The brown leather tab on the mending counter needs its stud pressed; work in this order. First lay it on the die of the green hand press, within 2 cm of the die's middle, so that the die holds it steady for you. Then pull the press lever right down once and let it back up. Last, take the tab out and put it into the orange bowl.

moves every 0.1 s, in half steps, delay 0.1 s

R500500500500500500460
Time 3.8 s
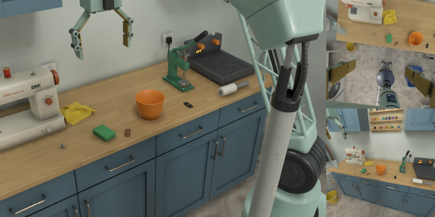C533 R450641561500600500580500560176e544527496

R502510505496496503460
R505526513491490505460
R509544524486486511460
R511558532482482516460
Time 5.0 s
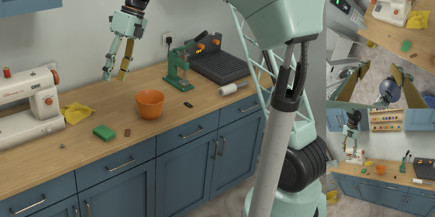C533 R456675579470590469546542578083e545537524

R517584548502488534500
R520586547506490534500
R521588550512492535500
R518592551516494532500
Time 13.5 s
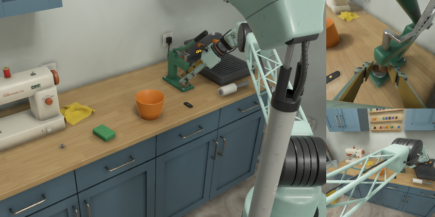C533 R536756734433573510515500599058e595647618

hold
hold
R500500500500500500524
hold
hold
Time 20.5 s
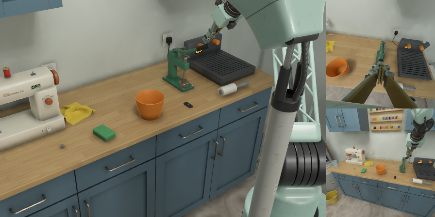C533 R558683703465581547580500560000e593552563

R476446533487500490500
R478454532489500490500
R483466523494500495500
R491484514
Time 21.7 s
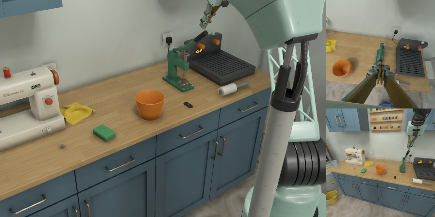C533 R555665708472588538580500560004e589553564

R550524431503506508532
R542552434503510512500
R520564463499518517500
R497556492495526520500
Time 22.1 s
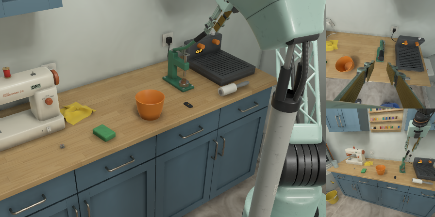C533 R565668694469585543583502556050e595543553

R481552507493530519500
R477548511495532520500
R476546513495532520500
R477550511496532518500
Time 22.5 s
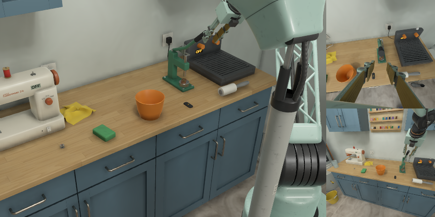C533 R562680694466581548591517537050e595546556

R473556514495534515500
R470562517497534512500
R463580522501528503500
R456594523503522493500
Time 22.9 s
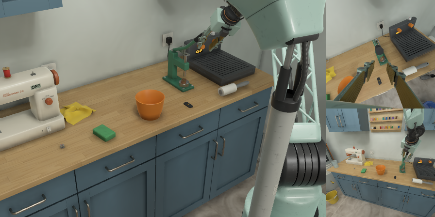C533 R557692697469579553595529513050e591550561

R453600524506516483500
R452600526508510477500
R452600526510506474500
R452600526512506475500
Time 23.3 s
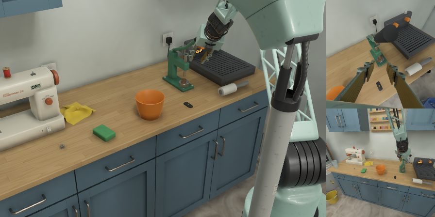C533 R547713702482580558598520502050e578561572

R450598527512508475500
R449596529513512477500
R455594534512518484500
R463588545511522490500
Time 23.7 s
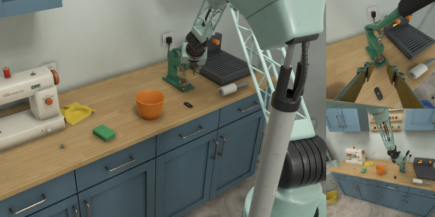C533 R538734708499577563600504497050e561578582

R481570559509516495500
R493552570506508496500
R504536575
R507532574504500500500
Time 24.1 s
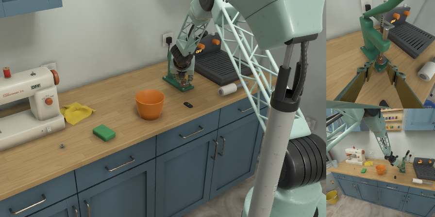C533 R533750719510574566599500485050e551597592

R507526559
R504516542
R500506522
hold
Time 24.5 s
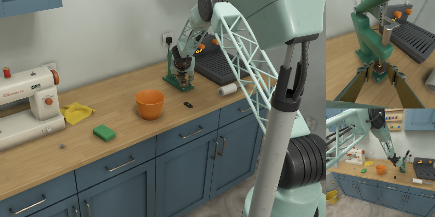C533 R535757730510574566599500485050e552608598

R499502506
hold
R498500504500500500468
hold
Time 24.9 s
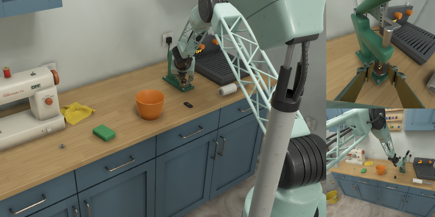C533 R535756732510573567599500485050e552608598

hold
hold
hold
hold
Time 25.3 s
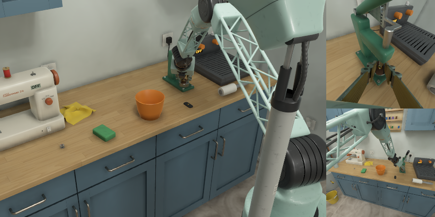C533 R535757732510573567599500485027e552609598

R499498497
R495488478
R492474452
R487468421
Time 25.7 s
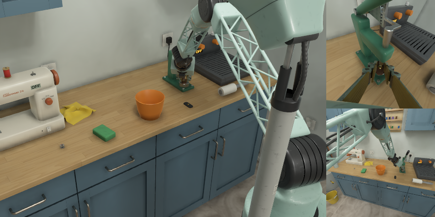C533 R535756730510573567599500485027e552607597

R481472400496502500500
R469470397489502499500
R462464398485502499500
R459460401480502500500
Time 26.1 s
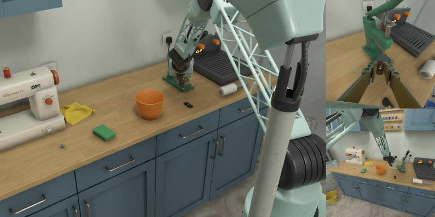C533 R529749712508573567599501486027e548593588

R455460403479502501500
R452458404478502500500
R450458405479500501500
R450460405479500501500
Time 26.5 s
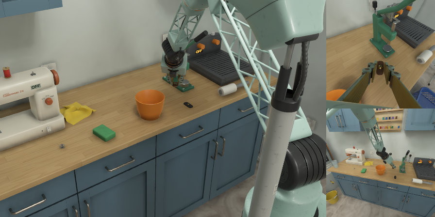C533 R520739692508580559599501486027e544578576

R445462405479500503500
R440468407477502502500
R434474411477502502500
R423484419477500502500
